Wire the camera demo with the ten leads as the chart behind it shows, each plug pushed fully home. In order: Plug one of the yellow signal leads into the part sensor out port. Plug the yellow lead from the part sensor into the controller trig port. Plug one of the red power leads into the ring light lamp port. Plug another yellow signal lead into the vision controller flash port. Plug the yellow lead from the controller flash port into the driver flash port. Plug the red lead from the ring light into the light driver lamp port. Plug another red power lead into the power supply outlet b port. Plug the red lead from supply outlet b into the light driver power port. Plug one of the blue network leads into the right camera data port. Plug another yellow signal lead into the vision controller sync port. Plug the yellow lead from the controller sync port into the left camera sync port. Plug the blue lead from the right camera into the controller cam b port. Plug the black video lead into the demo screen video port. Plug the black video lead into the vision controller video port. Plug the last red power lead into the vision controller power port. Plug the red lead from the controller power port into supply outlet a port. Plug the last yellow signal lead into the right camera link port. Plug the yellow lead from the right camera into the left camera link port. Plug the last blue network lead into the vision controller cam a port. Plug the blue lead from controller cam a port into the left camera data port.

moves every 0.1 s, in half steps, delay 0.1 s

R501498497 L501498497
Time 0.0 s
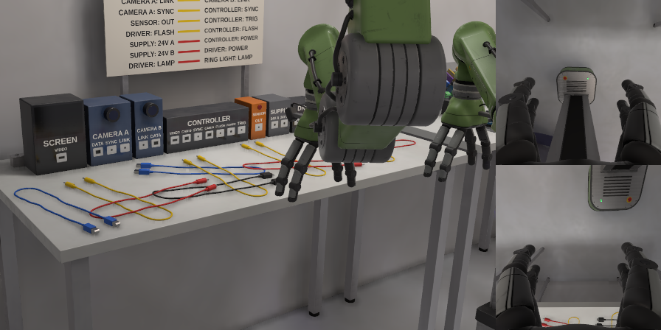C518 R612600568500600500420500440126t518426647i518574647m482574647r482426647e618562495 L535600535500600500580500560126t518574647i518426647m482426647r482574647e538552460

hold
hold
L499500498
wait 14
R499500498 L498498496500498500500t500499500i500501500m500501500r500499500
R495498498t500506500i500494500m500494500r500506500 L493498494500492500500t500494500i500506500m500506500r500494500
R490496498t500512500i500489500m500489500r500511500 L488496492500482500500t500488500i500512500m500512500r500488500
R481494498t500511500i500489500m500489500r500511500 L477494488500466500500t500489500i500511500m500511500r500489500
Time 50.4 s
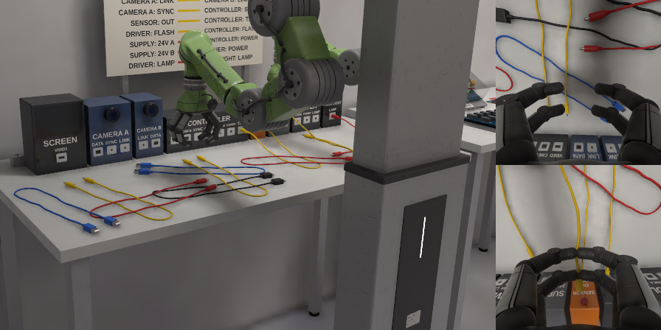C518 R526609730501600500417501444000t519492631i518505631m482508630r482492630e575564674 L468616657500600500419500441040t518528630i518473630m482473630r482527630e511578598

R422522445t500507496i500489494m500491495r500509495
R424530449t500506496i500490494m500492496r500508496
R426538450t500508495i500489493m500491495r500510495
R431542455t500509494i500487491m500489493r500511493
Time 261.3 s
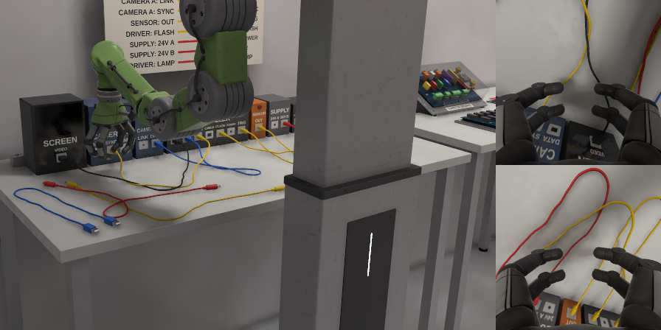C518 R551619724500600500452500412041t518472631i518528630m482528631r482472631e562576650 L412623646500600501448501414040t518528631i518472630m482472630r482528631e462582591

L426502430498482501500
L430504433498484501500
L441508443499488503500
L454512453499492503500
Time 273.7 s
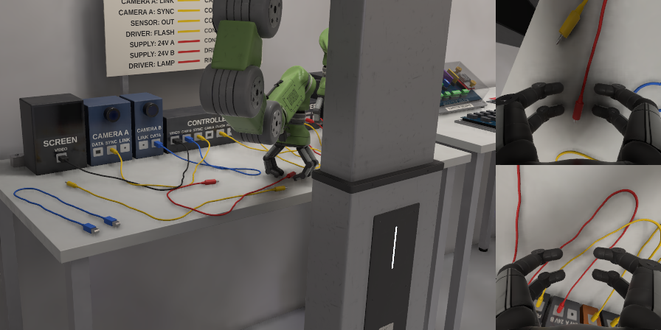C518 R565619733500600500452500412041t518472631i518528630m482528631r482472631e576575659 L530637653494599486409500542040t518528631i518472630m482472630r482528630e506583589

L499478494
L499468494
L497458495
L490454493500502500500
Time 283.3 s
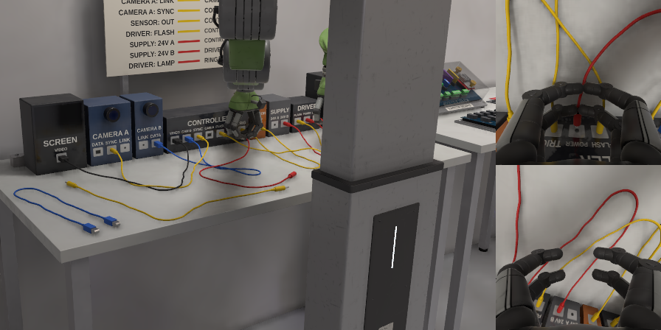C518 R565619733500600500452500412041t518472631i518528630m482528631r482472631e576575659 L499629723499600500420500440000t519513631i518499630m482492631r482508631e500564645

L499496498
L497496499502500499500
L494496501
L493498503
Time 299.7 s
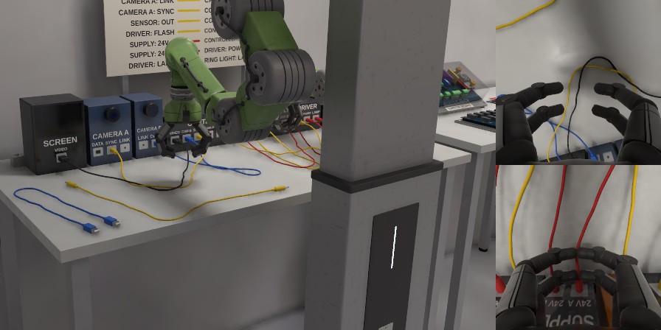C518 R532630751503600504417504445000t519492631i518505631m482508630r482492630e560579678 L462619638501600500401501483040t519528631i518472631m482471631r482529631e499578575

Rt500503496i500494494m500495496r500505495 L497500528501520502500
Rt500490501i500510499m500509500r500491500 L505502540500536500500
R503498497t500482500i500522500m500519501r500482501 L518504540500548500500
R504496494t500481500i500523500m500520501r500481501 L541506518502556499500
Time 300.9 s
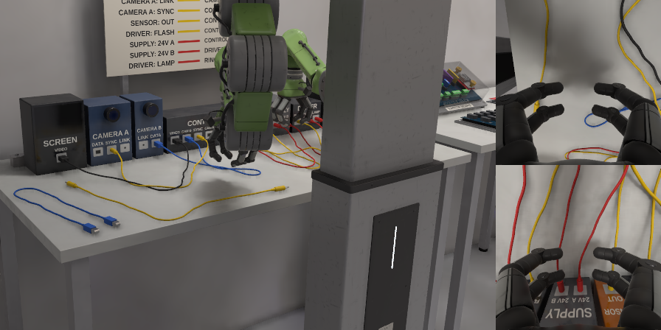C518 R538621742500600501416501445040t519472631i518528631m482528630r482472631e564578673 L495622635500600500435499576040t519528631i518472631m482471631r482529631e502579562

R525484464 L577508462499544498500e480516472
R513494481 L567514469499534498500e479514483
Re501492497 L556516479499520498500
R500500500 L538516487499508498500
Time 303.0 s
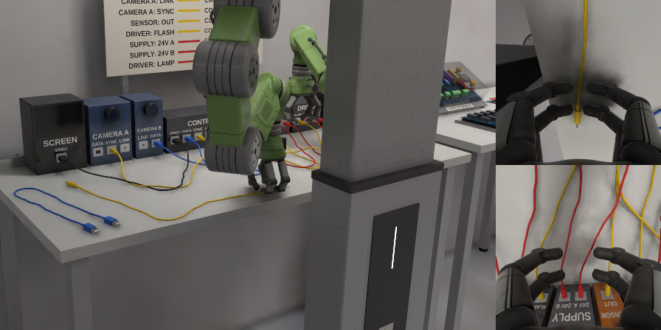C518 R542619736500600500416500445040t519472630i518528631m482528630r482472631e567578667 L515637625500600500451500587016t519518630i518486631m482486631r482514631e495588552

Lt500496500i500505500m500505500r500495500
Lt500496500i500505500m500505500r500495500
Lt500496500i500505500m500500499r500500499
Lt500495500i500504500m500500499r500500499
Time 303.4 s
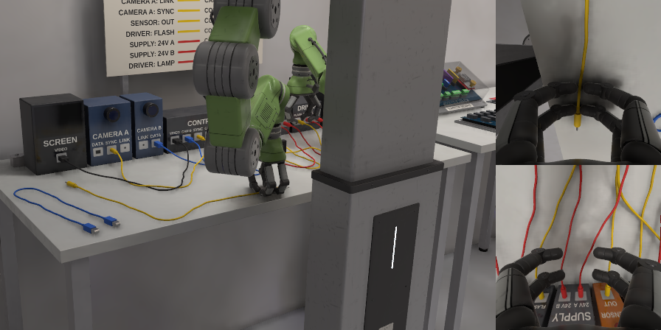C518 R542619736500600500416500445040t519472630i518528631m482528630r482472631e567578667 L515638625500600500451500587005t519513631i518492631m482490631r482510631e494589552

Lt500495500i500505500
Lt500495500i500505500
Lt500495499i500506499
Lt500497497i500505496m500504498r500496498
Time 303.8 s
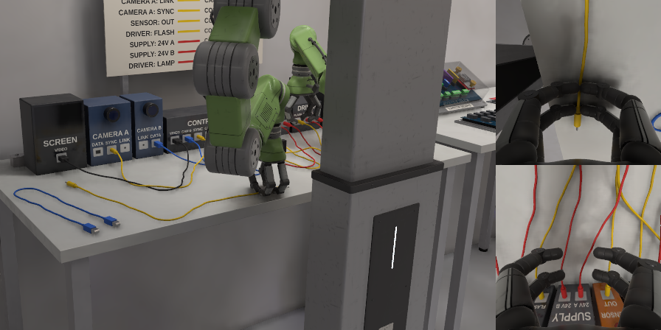C518 R542619736500600500416500445040t519472630i518528631m482528630r482472631e567578667 L515638625500600500451500587000t519509632i518494632m482490631r482510631e494589552

Lt500493494i500511492m500510494r500490494
Lt500489492i500516488m500515491r500485491
Lt500490494i500515491m500513493r500487493
L499494498t500492495i500512493m500510495r500490495
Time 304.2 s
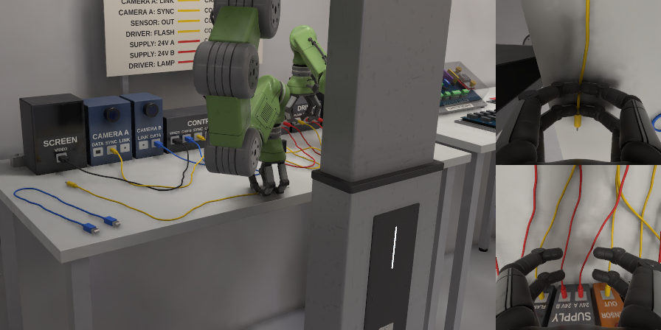C518 R542619736500600500416499445040t519472630i518528631m482528630r482472631e567578667 L515638625500600500451500587000t519508631i518495631m482492629r482509630e494589552

L499486498i500513491r500489494
L502470499i500512492m500509495r500490495
L501458497t500494497i500509495m500506497r500493497
L501458497
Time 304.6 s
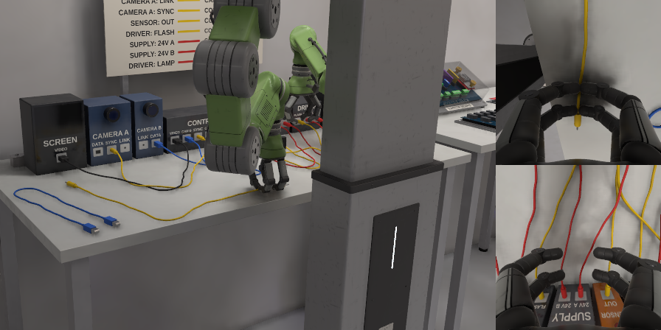C518 R542619736500600500416500445040t519472630i518528631m482528630r482472631e567578667 L515635625500600500451500587000t519508631i518495631m482492630r482508630e495587552

L501468497t500494496
L500482500m500507496r500493496
hold
hold
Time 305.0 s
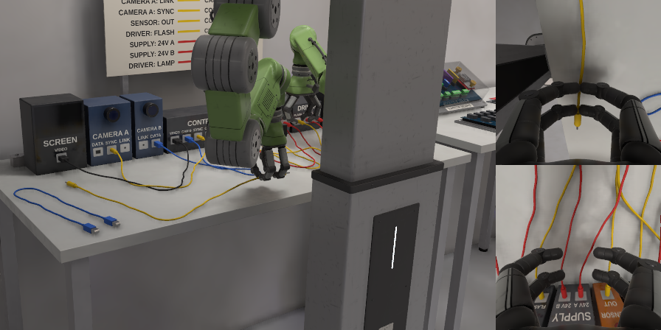C518 R542619736500600500416499445040t519472630i518528631m482528630r482472631e567578667 L515628625500600500451500587000t519509632i518495632m482492630r482509631e495584553

L501498497
hold
L496492500500494500500
L487482506500486500500
L472468515500478500500
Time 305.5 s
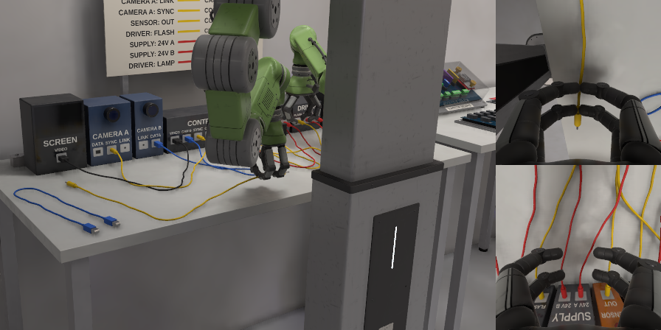C518 R542619736500600500416500445040t519472630i518528631m482528630r482472631e567578667 L514627625500600500449500586000t519509632i518495632m482492630r482509631e495584553

L457456522500468500500
L445450529500462500500
L440452536501458502500t500493495i500511493m500508495r500491495
L432458540501454502500t500492494i500512492m500510494r500490494
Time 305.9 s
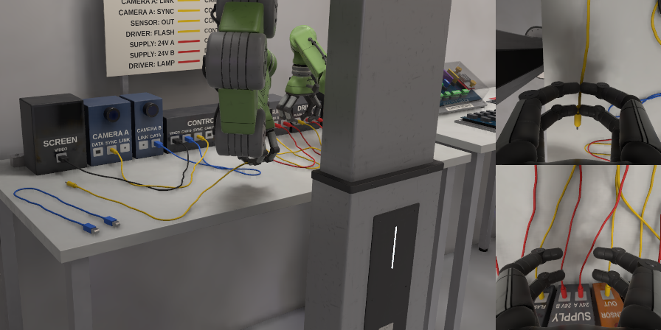C518 R542619736500600500416500445040t519472630i518528631m482528630r482472631e567578667 L505618630501600500431501573000t519509632i518495632m482492630r482509631e499580557

L429464541501454502500t500491494i500514491m500511493r500488493
L428472544501452502500t500492494i500512492m500510494r500490494
L427478547501450502500t500491494i500514491m500511494r500489493
L425486548501450502500t500490493i500515490m500513492r500487492
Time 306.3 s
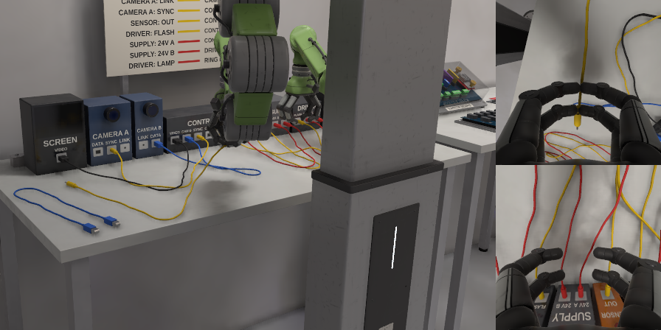C518 R542619736500600500416500445040t519472630i518528631m482528630r482472631e567578667 L490610640501600500410501544000t519509631i518495631m482492630r482508630e501575568

L423494548501450502500t500489492i500516489m500514491r500486491
L423500548501450502500t500488492i500517488m500515491
L426508549501450502500r500485491
L429516550501450502500e467510562
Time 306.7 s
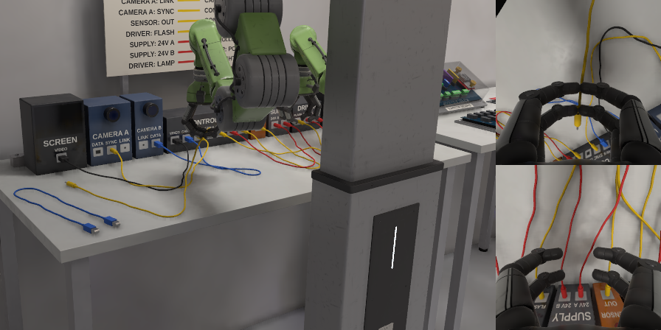C518 R542619736500600500416500445040t519472630i518528631m482528630r482472631e567578667 L473609651501600500400501507000t519508631i518495631m482492630r482508630e497574583

L429522550501450502500e465506558
Re499500503 L429530550503452503500e463508554
L430538550503454503500
L436546547503456501500
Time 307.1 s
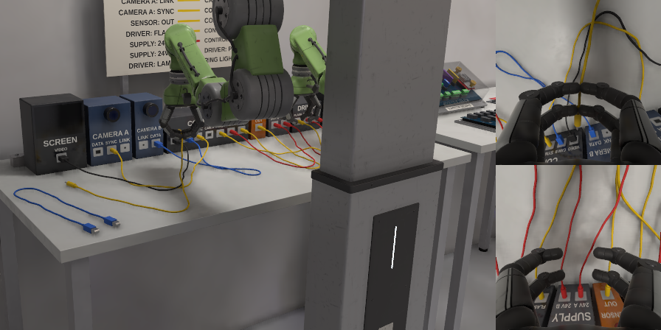C518 R542619736500600500416500445040t519472630i518528631m482528630r482472631e567578666 L457614662501600499405501470000t519508632i518495631m482492630r482508630e489575596

Re499498503 L441548545504460500500e465518543
L450546540508470498500
L461540535514482496500
L474530530515492493500
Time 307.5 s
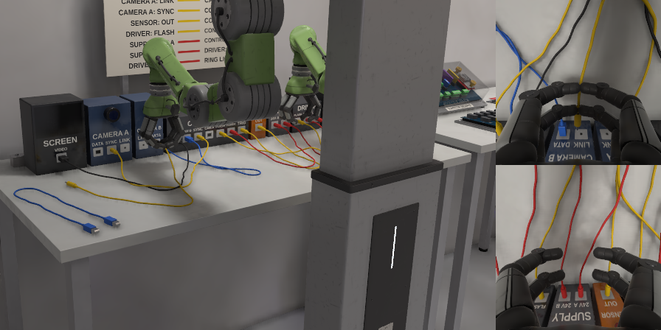C518 R542619736500600500416500445040t519472630i518528631m482528630r482472631e567578666 L443624672502600501417502444000t519508632i518495631m482492630r482508630e481578606

L484520523513496494500
L491512515
L497506508504502500500
Lt500490493i500515490m500513492r500487492
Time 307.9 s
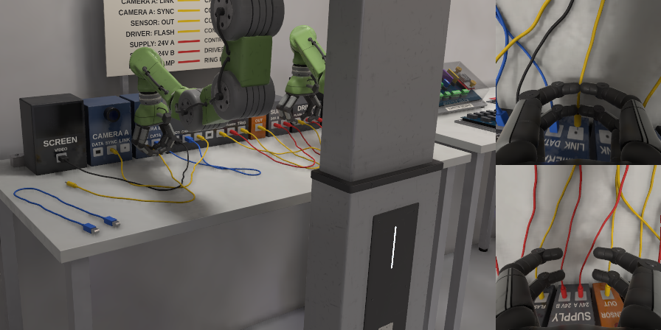C518 R542619736500600500416500445040t519472630i518528631m482528630r482472631e567578666 L439629677506599508420510441000t519508632i518495631m482492630r482508630e477581608

L502500499503500501500t500493495i500511493m500508495r500492495
Lt500494496i500509495m500507497r500493497
hold
Lm500507496r500493496
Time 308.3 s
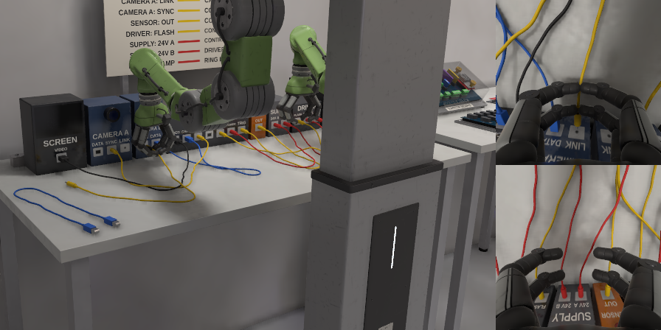C518 R542619736500600500416499445040t519472630i518528631m482528630r482472631e567578666 L439629678506599509420510441000t519509632i518495632m482492630r482508630e477582608

Li500508495m500506496r500494496
L500498500t500494497m500505497r500495497
hold
L499496503499498498500m500506497r500494497
L498496505t500494496i500509495m500507496r500493496
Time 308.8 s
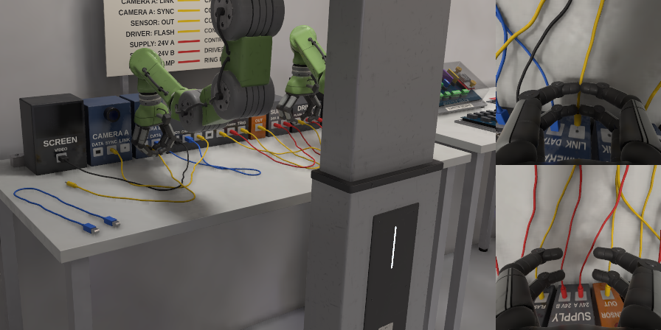C518 R542619736500600500416500445040t519472630i518528631m482528630r482472631e567578666 L439629678506599510420510441000t519509632i518495632m482492631r482509631e477581608

L496498506500498500500t500493496i500510494
L494498507
L493498508501498502500
L493498508503500503500
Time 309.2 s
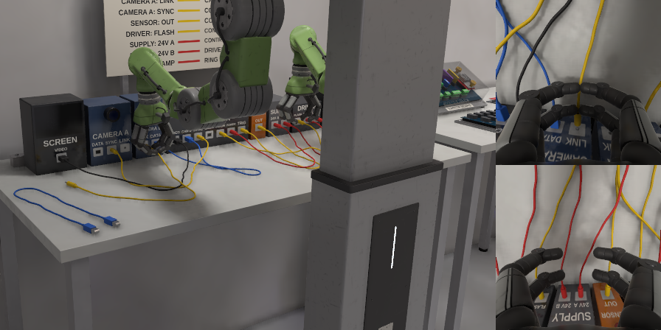C518 R542619736500600500416500445040t519472630i518528631m482528630r482472631e567578666 L438629680506599509421511440000t519509632i518495632m482492631r482509631e476581610

L492498510
L490496511t500493495m500508495r500492495
L492496510i500511493m500509495r500491495
L490492511t500492494i500512492r500490494
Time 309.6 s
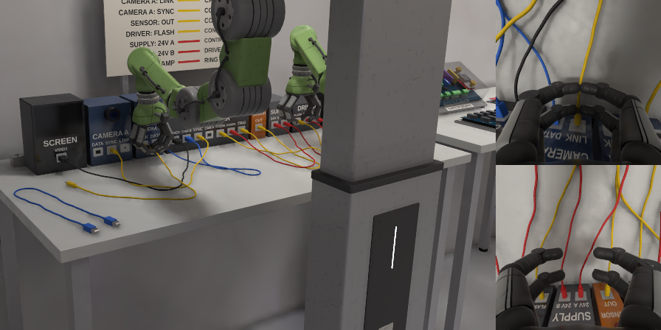C518 R542619736500600500416500445040t519472630i518528631m482528630r482472631e567578666 L437629681506599510421511440000t519509632i518495632m482492630r482509631e475580612

L488492512t500491494i500513492m500510494
L488492512i500513491m500511493r500489493
L493494508i500514491m500512493r500488493
L496494502t500490493i500515490m500512492r500487492
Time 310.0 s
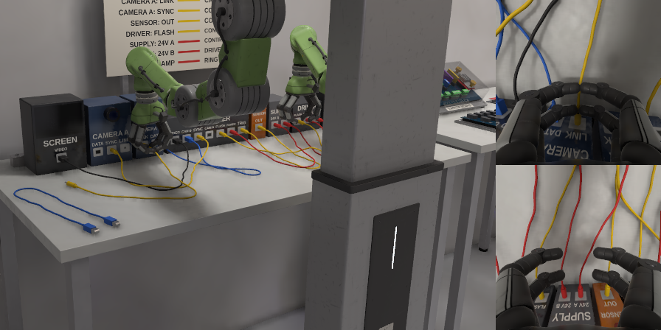C518 R542619736500600500416500445040t519472630i518528631m482528630r482472631e567578667 L436629682506599510421511440000t519509632i518495632m482492630r482509631e474579613

L499496498t500489493m500513492
L503498497t500489492i500516489m500514491r500486491
L504498494i500517488r500485490
Lt500488492m500515490
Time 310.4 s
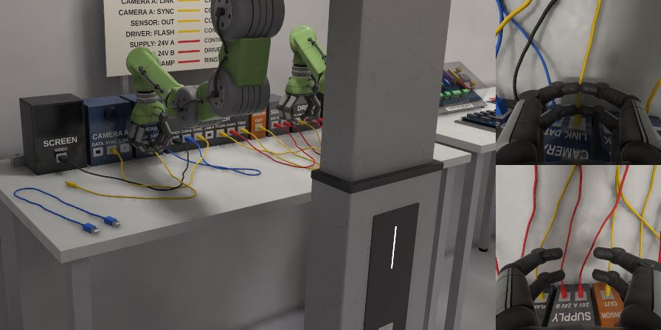C518 R542619736500600500416500445040t519472630i518528631m482528630r482472631e567578667 L436629682505599511421511440000t519508632i518495632m482492630r482508630e475580612

L503498497t500491494i500513492m500511494r500489494
Lt500490493i500515490m500512492r500488492
Lt500489492i500516489m500514491r500486491
Lt500492494i500513491m500511493r500489493
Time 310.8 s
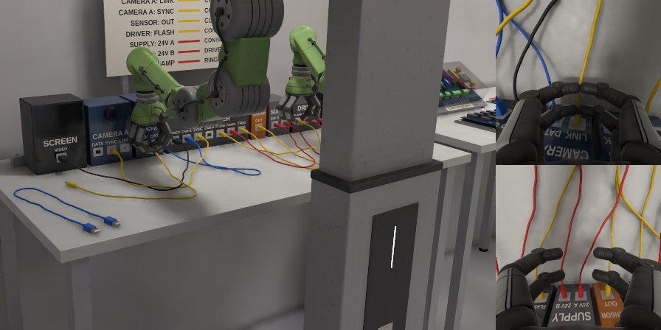C518 R542619736500600500416500445040t519472630i518528631m482528630r482472631e567578666 L436629682505599510421511440000t519508632i518495632m482492630r482508631e475580612

Lt500502497i500499496m500499497r500501497
Lt500514499i500483499m500485500r500515500
Lt500519500i500477500m500480501r500519501
Li500479501r500518501
Li500489500m500491500r500509500
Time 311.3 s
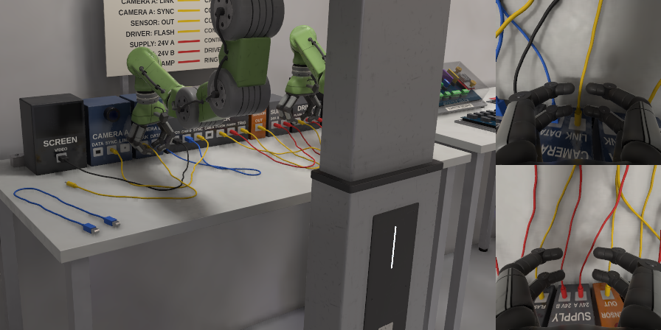C518 R542619736500600500416499445040t519472630i518528631m482528630r482472631e567578666 L436629682505599510421511440022t519521631i518483630m482481630r482519630e475580612

Li500496500
hold
hold
hold
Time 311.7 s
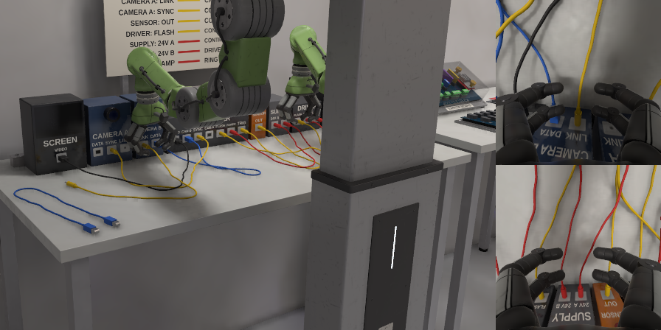C518 R542619736500600500416500445040t519472630i518528631m482528630r482472631e567578666 L436629682505599511421511440040t519528631i518472631m482472630r482528630e475580612

hold
L501498497m500499501
L503498497
L502498495
L504494494
L505488491
L508482488496500502500
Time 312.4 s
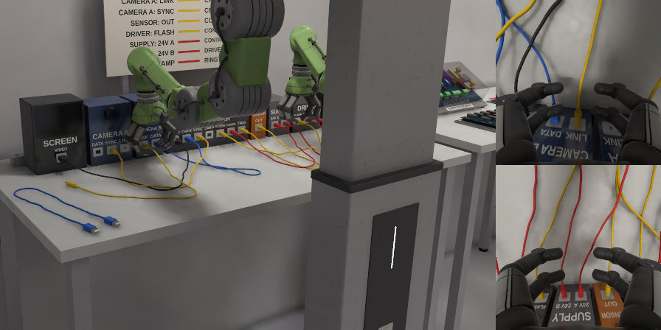C518 R542619736500600500416499445040t519472630i518528631m482528630r482472631e567578666 L436629681505599511421511440040t519528631i518472631m482472631r482528630e475580611

L509476485491498504500
L504476474487498506500
L492480458485496507500
L473486442488494503500
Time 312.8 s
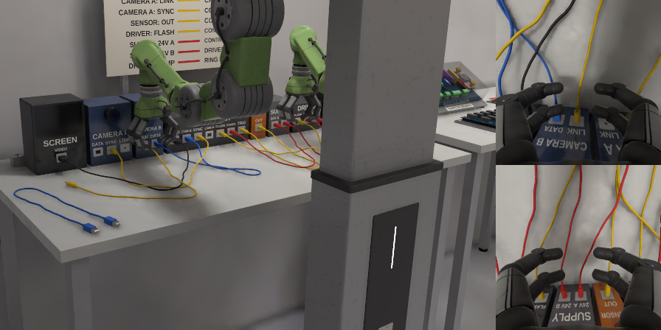C518 R542619736500600500416499445040t519472630i518528631m482528630r482472631e567578666 L437624678502600505421505439040t519528631i518472631m482472631r482528630e477578610

L456494428494492501500
L446500421498492501500
L443500418498490501500
L442500417498490501500
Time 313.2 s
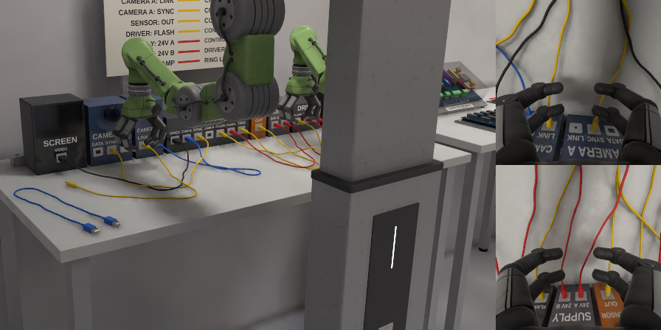C518 R542619736500600500416499445040t519472630i518528631m482528630r482472631e567578666 L429623663500600501424501435040t519528631i518472631m482472631r482528630e476578604

L443502418498490501500
L443502418498490501500
L443500418498490501500
L444500420500492500500
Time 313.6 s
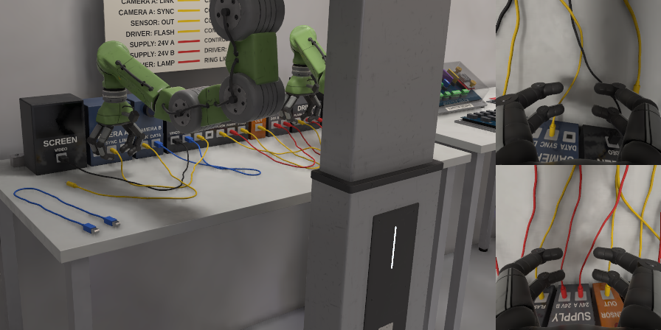C518 R542619736500600500416499445040t519472630i518528631m482528630r482472631e567578666 L416623645500600500430500429040t519528631i518472631m482472631r482528630e473579596

L446504421500492500500
L451508428498492501500
L460512441
L472514458498498501500
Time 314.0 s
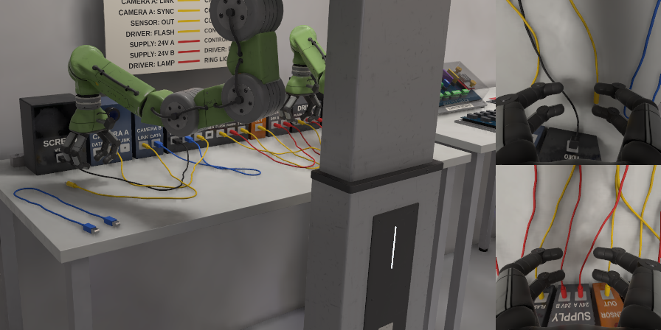C518 R542619736500600500416499445040t519472630i518528631m482528630r482472631e567578666 L404624629501600501434501425040t519528631i518472631m482472631r482528630e469579591

L484512474
L492506486
hold
hold
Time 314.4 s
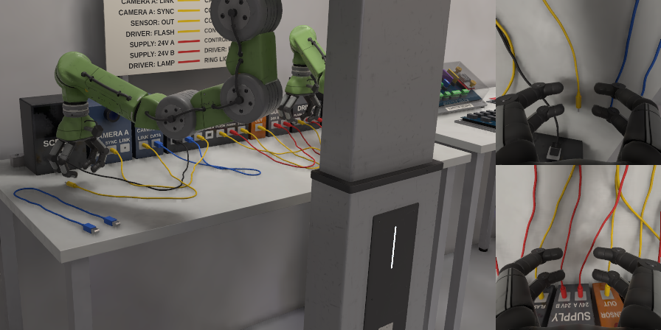C518 R542619736500600500416500445040t519472630i518528631m482528630r482472631e567578666 L400627622501600500435500424040t519528631i518472631m482472631r482528630e467580589

hold
hold
hold
L504498498
hold
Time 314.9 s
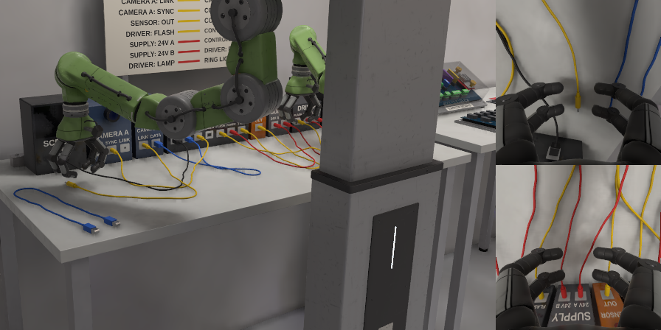C518 R542619736500600500416500445040t519472630i518528631m482528630r482472631e567578666 L400627622500600500435500424040t519528631i518472631m482472631r482528630e468580589

hold
hold
L502504499t500495499i500505500m500505499r500495500
L502512499500498500500
L500520500i500505500m500505500r500495500
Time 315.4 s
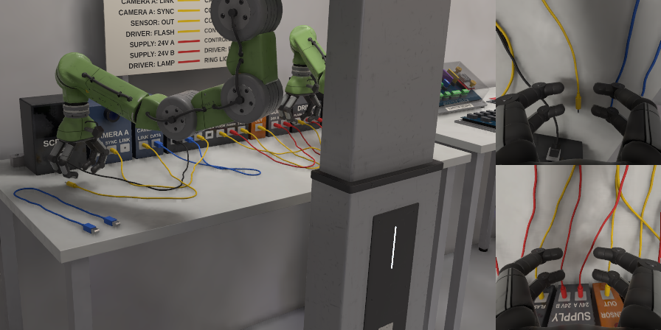C518 R542619736500600500416500445040t519472630i518528631m482528630r482472631e567578666 L400627622500600500435500424036t519526631i518474631m482474631r482526630e468580589

L500524500501498502500t500498500i500505500m500505500r500495500
L502526499i500505500m500505500r500495500
L502526499500498500500t500498500i500505500m500505500r500495500
L501524497500498500500t500497500i500505500m500505500r500495500
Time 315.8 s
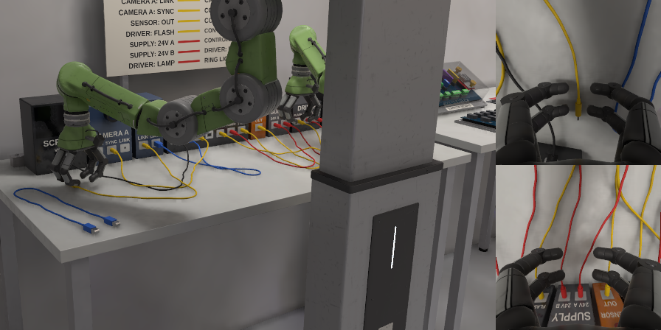C518 R542619736500600500416500445040t519472630i518528631m482528630r482472631e567578666 L400633623500600500436500423027t519523630i518480631m482480630r482520630e468583589

L502522499t500496500i500505500m500505500r500495500
L501516497t500496500i500505500m500505500r500495500
L502510499t500496500i500505500m500505500r500495500
Lt500496500i500505500m500505500r500495500
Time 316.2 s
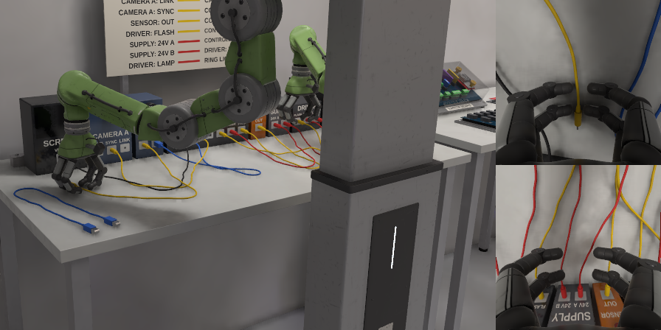C518 R542619736500600500416500445040t519472630i518528631m482528630r482472631e567578666 L400638622500600500437500423016t519518630i518486631m482486631r482514630e469585589

Lt500496500i500505500m500505500r500495500
Lt500496500i500505500m500505500r500495500
Lt500496500i500505500m500502500r500498500
Lt500495500i500505500m500499500r500501500
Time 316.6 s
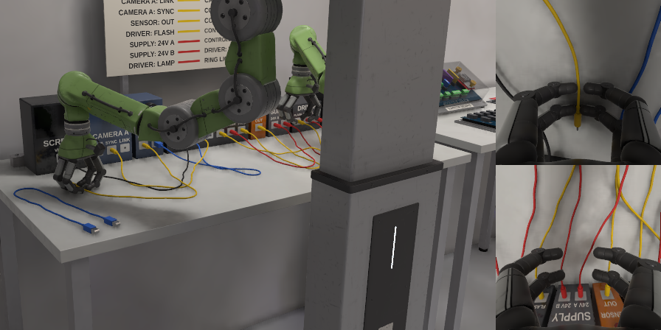C518 R542619736500600500416500445040t519472630i518528631m482528630r482472631e567578666 L400638623500600500437500423006t519513631i518492631m482490631r482510631e469585589

L501500497t500495500i500505500
Lt500495500i500505500
Lt500495500i500506500
Lt500499499i500502498m500502499r500498499
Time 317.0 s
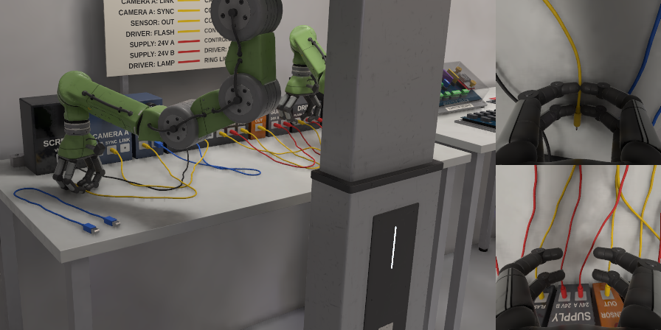C518 R542619736500600500416500445040t519472630i518528631m482528630r482472631e567578666 L400638623500600500437500423000t519509632i518494632m482489631r482511631e469585589

Lt500495496i500509494m500508496r500492496
Lt500491493i500514490m500514493r500487493
L502500499t500490493i500515490m500513492r500487492
L502492499t499491495i500513492m500511494r500489494
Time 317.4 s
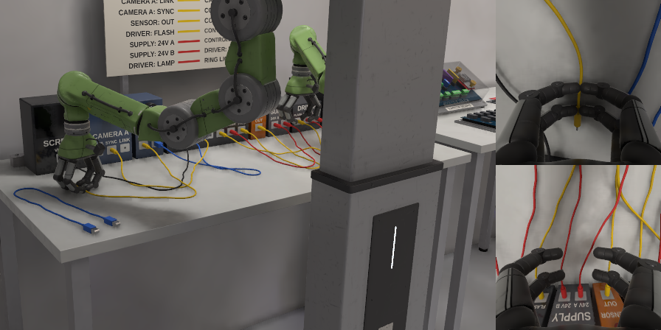C518 R542619736500600500416500445040t519472630i518528631m482528630r482472631e567578666 L400638622500600500437500423000t519509631i518495631m482492630r482509630e469585589

L502484499t499493495i500511493m500509495r500491495
L501468497t500495497i500507496m500505498r500495498
L501456497t500496497
L502458499t500495497i500508495r500494497
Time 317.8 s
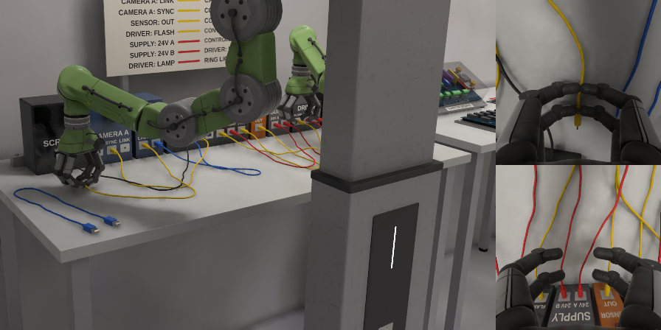C518 R542619736500600500416500445040t519472630i518528631m482528630r482472631e567578666 L400633622500600500437500423000t518509631i518495631m482492630r482509630e469584589

L502468499i500507496r500495497
L502482499i500508495m500506497r500494497
Lt500494497m500506496r500493496
hold
